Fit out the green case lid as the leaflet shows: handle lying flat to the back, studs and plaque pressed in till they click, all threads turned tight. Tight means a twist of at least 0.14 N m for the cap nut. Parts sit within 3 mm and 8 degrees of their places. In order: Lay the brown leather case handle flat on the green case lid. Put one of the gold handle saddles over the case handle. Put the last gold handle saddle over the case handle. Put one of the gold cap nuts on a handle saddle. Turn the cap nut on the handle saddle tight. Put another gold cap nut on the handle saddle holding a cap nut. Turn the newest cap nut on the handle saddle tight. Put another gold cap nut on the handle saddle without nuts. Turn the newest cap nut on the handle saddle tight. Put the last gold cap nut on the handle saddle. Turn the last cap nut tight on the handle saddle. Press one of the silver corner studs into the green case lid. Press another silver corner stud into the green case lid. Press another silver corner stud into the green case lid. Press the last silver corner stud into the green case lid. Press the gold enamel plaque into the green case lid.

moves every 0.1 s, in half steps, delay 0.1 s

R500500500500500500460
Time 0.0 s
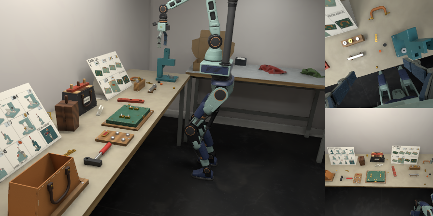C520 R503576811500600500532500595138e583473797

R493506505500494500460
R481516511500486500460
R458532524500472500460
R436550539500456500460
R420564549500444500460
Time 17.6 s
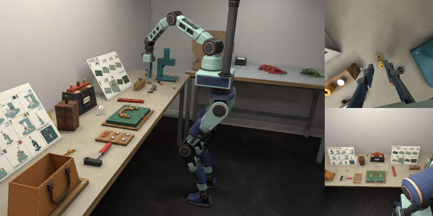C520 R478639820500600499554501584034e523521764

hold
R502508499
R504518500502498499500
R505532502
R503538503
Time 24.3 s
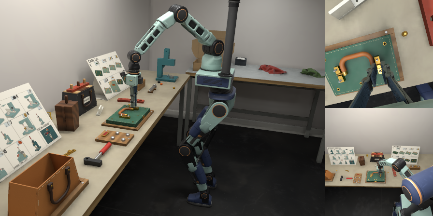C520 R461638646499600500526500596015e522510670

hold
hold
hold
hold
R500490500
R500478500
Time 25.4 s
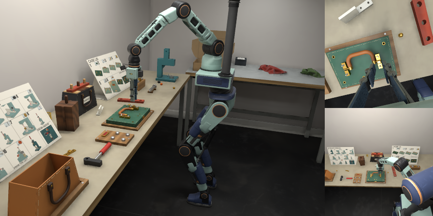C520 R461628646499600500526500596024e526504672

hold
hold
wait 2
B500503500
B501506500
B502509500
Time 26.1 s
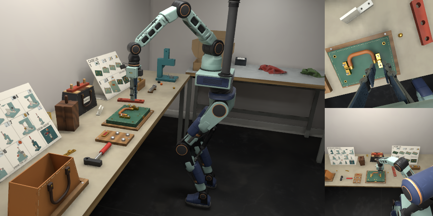C520 R461627645499600500526500596024e526504672

B502512500
B502516500
B503518500
B503521501
B503523501
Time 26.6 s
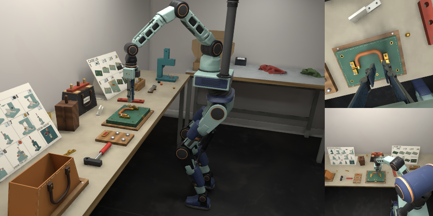C520 R457627638499600500526500596024e523504665

B504526500
B505529500
B505530500
B505532501
B505534501
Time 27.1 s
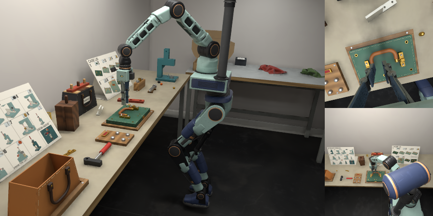C520 R450627624499600500526500596024e516504652

B505536500
B505536500
B506537501
B506538501
B506539500
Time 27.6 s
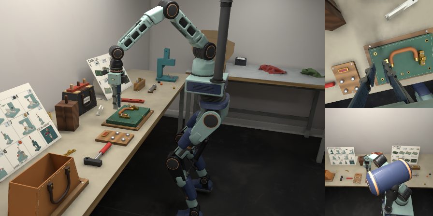C520 R441627605499600500526500597024e507504634

B506539500
B506539501
B506539501
B505538500
B505536500
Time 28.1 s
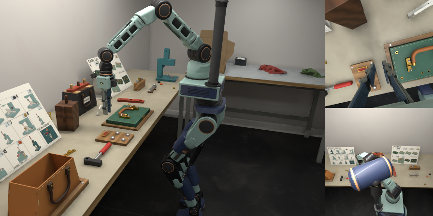C520 R431627585499600500526500597024e497504615

B505536501
B506535501
B505533500
B505531500
B504530500
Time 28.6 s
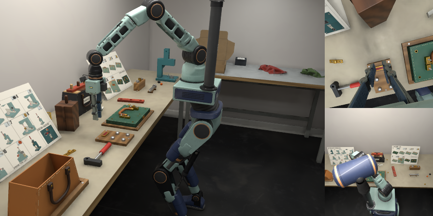C520 R423627568499600500526500597024e488504597

B504528501
B504525501
B504522500
B503519500
B502516500
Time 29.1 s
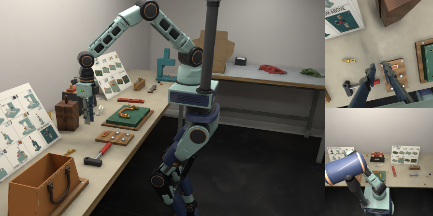C520 R416627555499600501526500597024e482504584

B502514500
B502511500
B501508500
B501505500
hold
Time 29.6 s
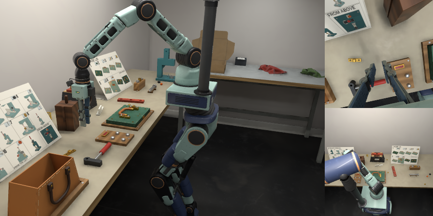C520 R414627550499600500526500597024e478504577

hold
hold
hold
hold
R496500491500488500510
R490500480500472500500
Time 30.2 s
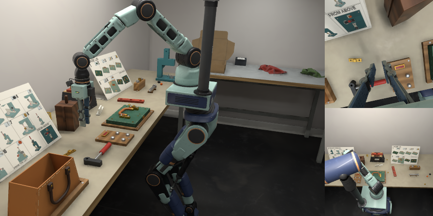C520 R413627549499600500526500597024e478504577

R483502466500448500500
R477502451500426500500
R473500440500412500500
R470500437499406498500
R471504440499404498500
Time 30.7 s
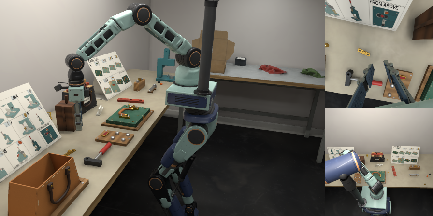C520 R409627539499600501471499596034e473510576

R473514446498410501500
R479534455498432501500
R484552463498454501500
R492552479498476501500
R497538493
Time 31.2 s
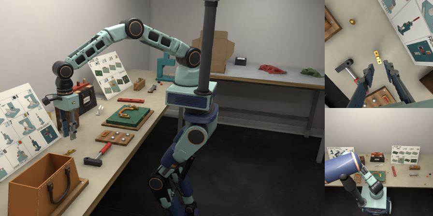C520 R402634525501600501415500552034e465527573

R499520498
R500506500
hold
hold
R498508501
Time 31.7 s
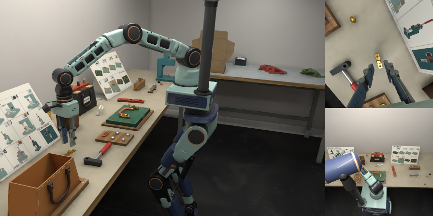C520 R402639524500600500413500550034e464530572

R500518500
R500532500
R500540500
R500536500
R500522500
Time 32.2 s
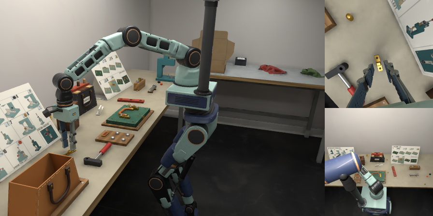C520 R401645524500600500413500550034e462534571

R500510500
hold
hold
R500500500500498500466
hold
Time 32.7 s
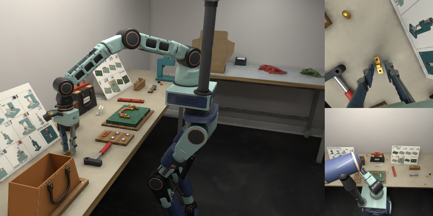C520 R401648524500600500413500550034e462536571

hold
hold
hold
hold
hold
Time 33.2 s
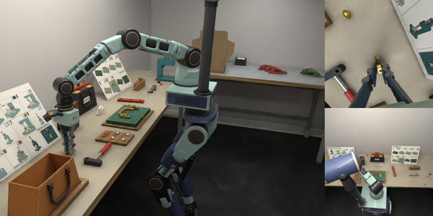C520 R401648524500600500413500549015e462536571

hold
R500484500
R500464500
R503432503
R509414514500504500500
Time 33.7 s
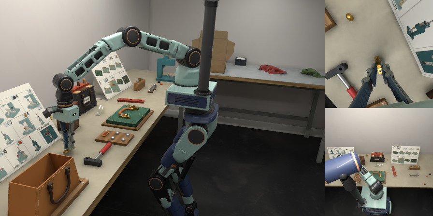C520 R401643524500600500413500549015e463533571

R524416540500518500500
R539436571502532499500
R549466591501540497500
R556488598501544497500
R558500604501544497500
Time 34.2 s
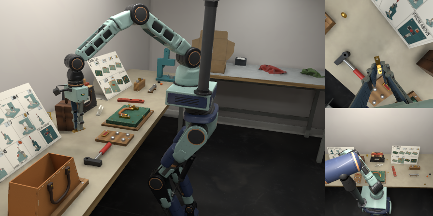C520 R411627541499600500428500569015e471510580

R558500602502544499500
R558500602502544499500
R560498602501544497500e540452532
R558498604501544497500
R557500600502542499500
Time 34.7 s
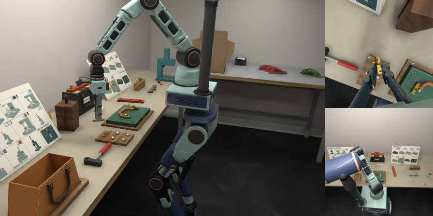C520 R427627569499600500463500593015e481493591

R557500600502542499500
R557498600501544497500
R558498602499544498500
R556500603500544500500
R553504595502542499500
